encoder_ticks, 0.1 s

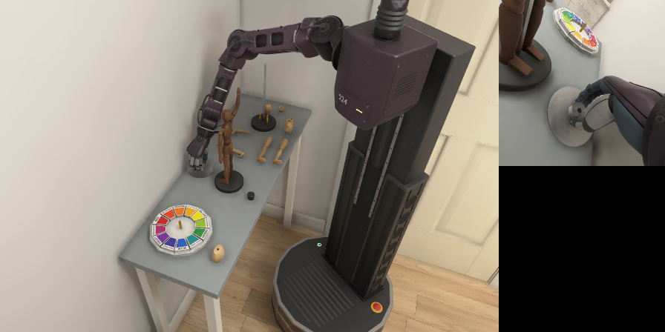R joints 51 66 -118 69 46 16 32, 381 -415 16, 1 -3 -100, 91 42 0, 23, tips 13 22 104, 20 57 105, 5 58 105, -8 34 53, -18 33 48. Torso joints 823. Base. Camera 814 590 1042, -39 -61 -69, -84 54 0
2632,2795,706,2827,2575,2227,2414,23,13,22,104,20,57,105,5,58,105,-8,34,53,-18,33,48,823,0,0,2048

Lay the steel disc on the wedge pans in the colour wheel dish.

2656,2858,719,2918,2568,2196,2399,8,15,46,96,18,46,102,4,45,100,-8,34,52,-17,33,46,823,0,0,2048
